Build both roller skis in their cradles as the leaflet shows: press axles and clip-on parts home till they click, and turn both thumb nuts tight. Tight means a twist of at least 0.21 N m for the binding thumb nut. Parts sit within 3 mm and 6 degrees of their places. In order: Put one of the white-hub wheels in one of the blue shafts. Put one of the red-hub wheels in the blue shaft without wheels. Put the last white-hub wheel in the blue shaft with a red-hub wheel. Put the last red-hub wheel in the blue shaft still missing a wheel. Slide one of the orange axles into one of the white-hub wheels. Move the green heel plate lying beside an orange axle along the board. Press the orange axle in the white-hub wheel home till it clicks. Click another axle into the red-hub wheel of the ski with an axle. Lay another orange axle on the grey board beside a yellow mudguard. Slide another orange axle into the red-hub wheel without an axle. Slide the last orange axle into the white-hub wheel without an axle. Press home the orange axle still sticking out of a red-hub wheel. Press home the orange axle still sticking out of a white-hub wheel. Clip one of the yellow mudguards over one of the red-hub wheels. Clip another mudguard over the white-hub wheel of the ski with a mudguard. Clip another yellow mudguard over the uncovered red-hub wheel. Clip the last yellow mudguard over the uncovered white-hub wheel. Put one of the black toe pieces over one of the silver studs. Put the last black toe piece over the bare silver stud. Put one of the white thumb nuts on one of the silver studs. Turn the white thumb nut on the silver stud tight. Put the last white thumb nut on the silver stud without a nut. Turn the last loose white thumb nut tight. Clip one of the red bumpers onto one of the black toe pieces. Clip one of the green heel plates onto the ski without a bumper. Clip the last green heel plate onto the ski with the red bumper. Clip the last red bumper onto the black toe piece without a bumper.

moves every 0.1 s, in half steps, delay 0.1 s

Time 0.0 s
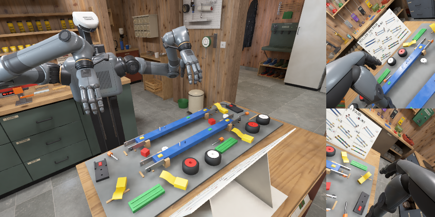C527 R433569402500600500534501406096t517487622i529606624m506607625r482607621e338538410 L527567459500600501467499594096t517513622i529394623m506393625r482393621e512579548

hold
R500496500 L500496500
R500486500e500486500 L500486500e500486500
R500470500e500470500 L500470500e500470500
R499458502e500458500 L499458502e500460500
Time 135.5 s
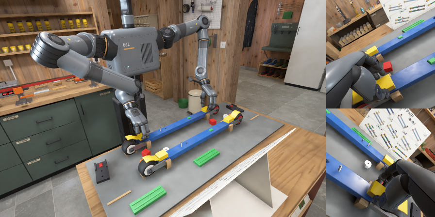C527 R467624425500600497558498418027t517523623i525567625m506567625r486543556e407517397 L560622489485598488442501581033t516481624i526431625m506432624r486457556e563510573

R499514502 L532464516507474492500t501511500i501485500m500484500r500503506
R500516500 L554476526514456487500t501514500i502482500m500482500r500502506
R501520498e514512499 L575482534519440483500t500516500i502482500m500482500r500501505
R500528500e538506498 L584490542525432484500t500517499i501485500m500482500r500500504
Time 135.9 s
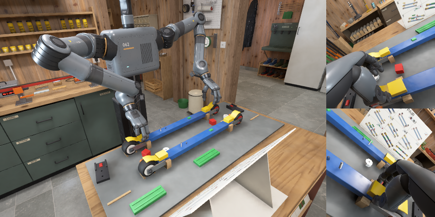C527 R467626425500600497558498418027t517523623i525567625m506567625r486543556e408519397 L567614492492599491428501569059t517491624i527416625m506416625r487460562e558505578

R501534498e551506499 L589494542528430486500i501492500
R499532497e541508500 L592500540531428490500i501493500r500500502
R498528499e519512499 L596504537532428492500
R498514499 L597510535531428497500t500501500e543524439
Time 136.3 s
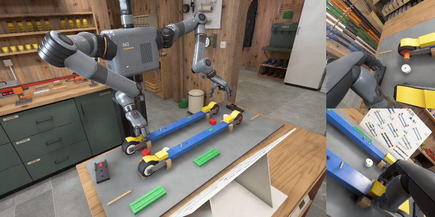C527 R467627425501600496558497418027t516522623i525566624m506565624r486543556e415517396 L585613503502600509403500525091t517508623i528401625m506398625r487460566e562507574

R498502499 L595512534531428501500
R498500499 L587516532529436502500
L570526530525446505500
L547536519514464503500
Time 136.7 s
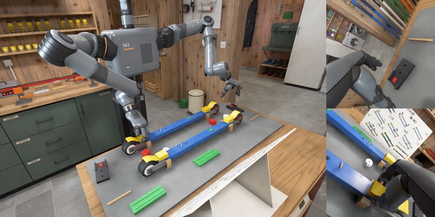C527 R467627425500600497558498418027t517521623i525566624m506565624r486543556e414516396 L604615512491595530403499474094t517509623i529398625m506398625r487460567e570512561

L525546509507482499500
L510552503
L503550499501498498500
Rt504539486m500481492 L501538498500500500500
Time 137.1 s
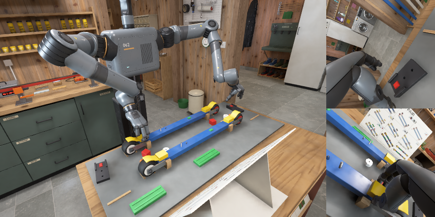C527 R467627425500600497558498419027t517522623i525566624m506565624r486543556e414516396 L610625515484592535409500458094t517509623i529398625m506398625r487460567e574518552

L501524498
hold
L500502500
L500500500
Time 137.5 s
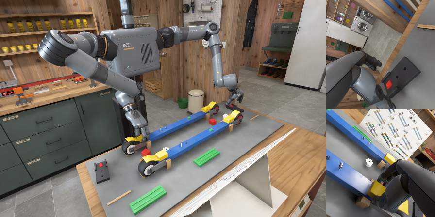C527 R467627425500600497558498418027t516522623i525566624m506565624r486543556e414516396 L611630515484592535409500458094t517509623i529398625m506398625r487460567e575521549

hold
Rt503530490i499485495m500485494 L501502498t500495501i500502500m500503500
R498500499t501511498i500495499m500495498 L499512497t500489501i499508500m500508500
R498496499t500499500i500501500m500501500 L497524496t500486501i499510500m500512500
R499490502t500499500i500501500 L497530498501502498500t500489500m500512500
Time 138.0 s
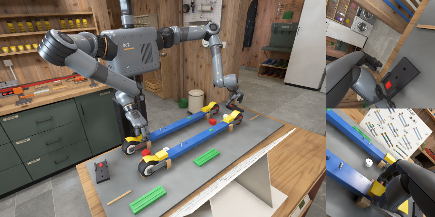C527 R467626425500600497558498418028t516521623i525566625m506566624r486543556e414515396 L611631514484592535409500458087t517504624i528402626m506401625r487460567e575522549

R499480502t500499500i500502500m500502500 L500528500t500491500i499507499m500512500
R500464500t500498500i500502500m500502500 L500520500t500490499i499509499m500512500
R498454499500502500500t500496500i501506500m500506500r500499502 L499512502t500489500i499510500m500512500
R490458490500512500500t500492500i501511500m500511500r500499505 Lt500490500i499511500m500512500
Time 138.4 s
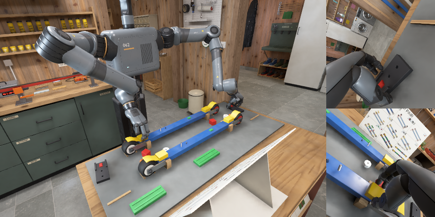C527 R467622425500600497558498418033t516519623i525568625m506568625r486543556e413512397 L611637514485592535409501459060t517491624i527413625m506416625r487460567e575525546

R479466477500528500500t500489500i501515500m500515500r500497507 Lt500496500i499512500m500505500
R464476457500548500500t500486500i502517500m500518500r500498507 Lt501489498i500505499m500506498r500499499
R451484443502564501500t500484500i502518500m500518500r500499505 L498500499t502473495i500508499m500512496r500500497
R443488434502574501500t500483500i502517500m500518500r500500503 L498492499t504460489i499513498m500517494
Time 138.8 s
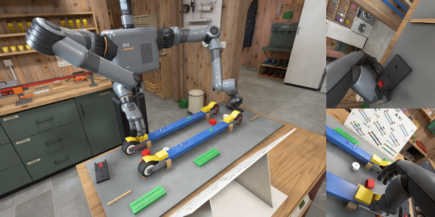C527 R462615420499600497540498408059t516508624i527584625m506583625r487540563e405507399 L611638514485592535409501459048t517487624i526422625m506422625r487460567e575526546

R440490430501578498500i501510501m500513500r500500502 L500480500t503463489m500518494r500500497e499482506
R439492432501578498500i501506500 L502458501t503461488i499519496m500523493r500500497e497470514
R439496432500578500500 L500438500i498520496r500500497e494462524
R439502432500578500500 L497426498r500500497
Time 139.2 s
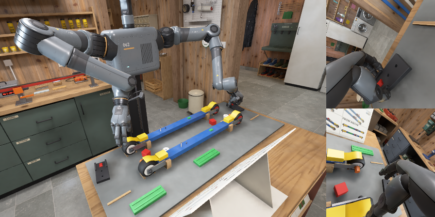C527 R450612406499600499485499401093t516492623i529601625m506601625r487540566e395506401 L610633514485592535409501459045t517483624i527421625m506421625r487460563e575522548

R440506430500578500500 L490424492499504502500r500500497
R439510432500576500500 L466434479499512502500
R441512433498574499500 L436450462500522500500t504461487r500499497
R448520441499566497500 L409468445503532499500
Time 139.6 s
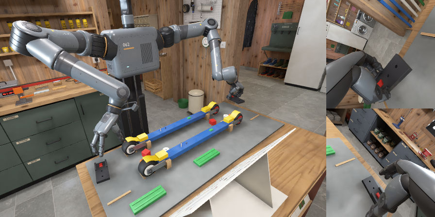C527 R437613391499600500433499426094t516491623i529601625m506602625r487540567e389508403 L607618512486593535407500462045t516484624i526422625m506422625r487460559e573515555

R458528452501554498500 L393482434502538501500
R474540469500534500500e516518491 L386488430500542500500e511508467
R488550484500516500500e526522487 L384492429500542500500r500498499e514512453
R498554495 L384494429502542501500e517522441
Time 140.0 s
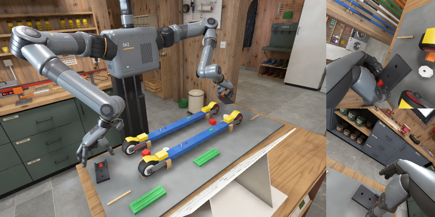C527 R428620381500600500409500458094t516491623i529601625m506602625r487540567e388511402 L586613499497593538401501488045t516484624i526422625m506422625r487459557e573515552

R500550500 L383494431501542503500e513528427
R499538502 L383496431499540502500e513528418
R498524499 L382498432499540502500e506536407
L382500432500542500500e497542393
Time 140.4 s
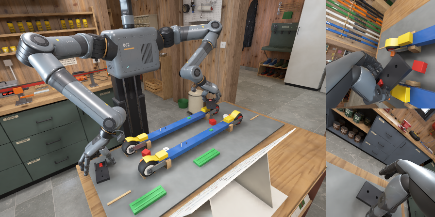C527 R428630381500600500408500460094t516491623i529601625m506602625r487540567e393517400 L561611485508592537402501520045t516484624i526422625m506422625r486457556e576520537

L383502431502542501500e486542385
R500498500 L385502432501542503500e475540388
L385506432499542502500e463538388
L386508433499540502500e454536392
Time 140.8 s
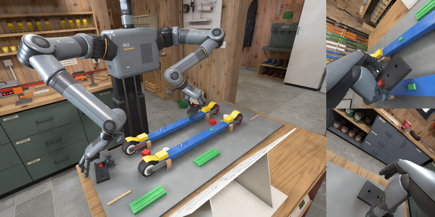C527 R427631381500600500408500460094t516491623i529601625m506602625r487540567e394518400 L536612470520592533413501549045t516484624i526422625m506422625r486457556e573529513

L384508433500540500500e444530394
L387508435500540500500t504462488i499518496e435508395
L396508440499538502500e430494407
L422510455499528502500e446496436
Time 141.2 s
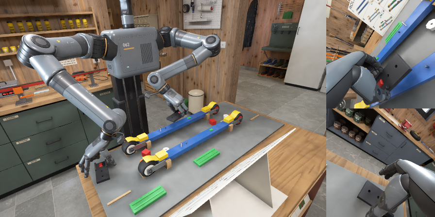C527 R427631381500600500408500460094t516491623i529601625m506602625r487540567e394518400 L512613456529592526431501573045t516484624i526422625m506422625r486457556e561535489

L451512473499518502500e467504465
L479514488
L497516498
hold
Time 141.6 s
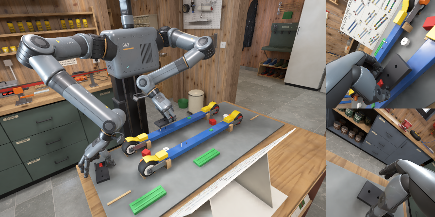C527 R427631381500600500408500460094t516491623i529601625m506602625r487540567e394518400 L500616449533592522443501582045t516484624i526422624m506422625r486457556e551535480

L502504501
hold
L500500500
hold
